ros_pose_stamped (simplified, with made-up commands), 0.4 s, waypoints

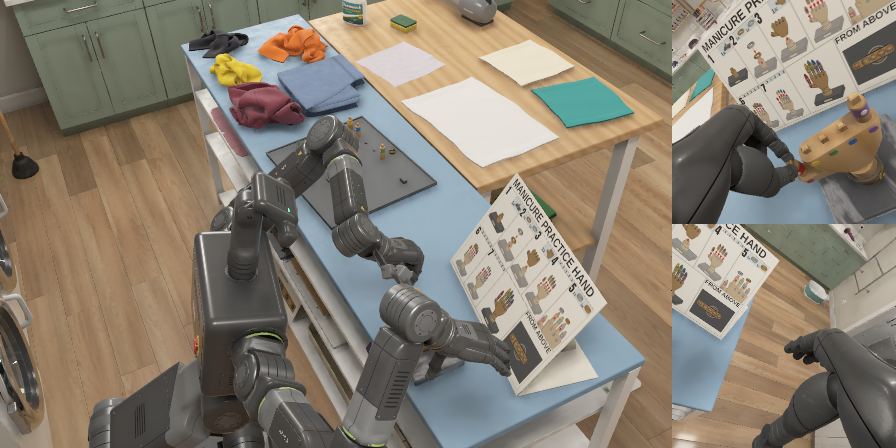R 411 -400 322, 0 0 -100, 100 0 0, 96, tips 15 -12 123, 21 106 124, 4 106 125, -13 107 122, -28 104 102. L 425 -60 169, 7 1 -100, -97 -22 -7, 0, tips 15 -38 124, 17 -54 126, 6 -45 63, -11 -43 56, -22 -42 51. Base. Camera 90 -1026 1296, 14 72 -68, 97 -23 -5
right_pose: {position: {x: 0.4111, y: -0.4004, z: 0.3222}, orientation: {x: 0.707, y: 0.707, z: 0.002, w: 0.000}}
right_gripper: {position: 0.0960}
right_thumb: {thumb_x: 0.0150, thumb_y: -0.0120, thumb_z: 0.1231}
right_index: {index_x: 0.0211, index_y: 0.1056, index_z: 0.1242}
right_middle: {middle_x: 0.0040, middle_y: 0.1063, middle_z: 0.1253}
right_ring: {ring_x: -0.0125, ring_y: 0.1067, ring_z: 0.1216}
right_little: {little_x: -0.0281, little_y: 0.1044, little_z: 0.1022}
left_pose: {position: {x: 0.4247, y: -0.0602, z: 0.1690}, orientation: {x: -0.781, y: 0.623, z: -0.024, w: 0.025}}
left_gripper: {position: 0.0000}
left_thumb: {thumb_x: 0.0152, thumb_y: -0.0384, thumb_z: 0.1243}
left_index: {index_x: 0.0168, index_y: -0.0539, index_z: 0.1258}
left_middle: {middle_x: 0.0063, middle_y: -0.0450, middle_z: 0.0625}
left_ring: {ring_x: -0.0105, ring_y: -0.0426, ring_z: 0.0555}
left_little: {little_x: -0.0223, little_y: -0.0421, little_z: 0.0508}
base: {forward: 0.0000, left: 0.0000, turn_left: 0.000}

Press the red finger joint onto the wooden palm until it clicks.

right_pose: {position: {x: 0.4113, y: -0.4006, z: 0.3222}, orientation: {x: 0.707, y: 0.707, z: 0.002, w: 0.000}}
left_pose: {position: {x: 0.4256, y: -0.0597, z: 0.1577}, orientation: {x: -0.781, y: 0.624, z: -0.020, w: 0.024}}
left_thumb: {thumb_x: 0.0175, thumb_y: -0.0503, thumb_z: 0.1203}
left_index: {index_x: 0.0182, index_y: -0.0428, index_z: 0.1213}
left_middle: {middle_x: 0.0063, middle_y: -0.0450, middle_z: 0.0624}
left_ring: {ring_x: -0.0107, ring_y: -0.0428, ring_z: 0.0552}
left_little: {little_x: -0.0219, little_y: -0.0421, little_z: 0.0510}
base: {forward: 0.0000, left: -0.0001, turn_left: 0.000}
